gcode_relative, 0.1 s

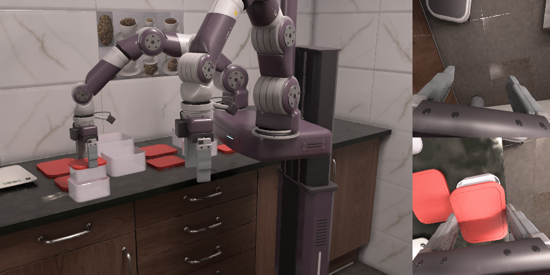R 564 -168 972, -1 0 -100, -34 94 0, 84. L 336 367 1094, 0 0 -100, 0 100 0, 94. Base. Camera 585 1277 1411, -28 -93 -25, -96 29 0

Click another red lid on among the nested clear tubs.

T1 G91 G1 X-0.1 Y0.1 Z-10.2 A0.0 B0.0 C0.0 S73.9
